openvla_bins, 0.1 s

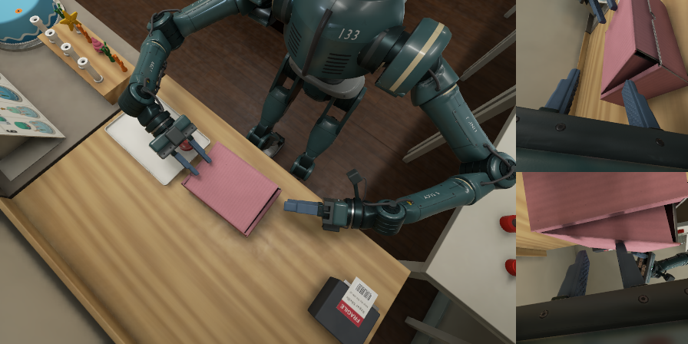R -150 -18 608, 62 70 35, 64 -71 29, 35. L 78 79 554, -97 -9 24, 24 3 97, 55. Base. Camera 698, 3 -31 -95

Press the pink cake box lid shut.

128 128 132 128 128 128 82 143 139 128 129 130 120 128 128 128 128
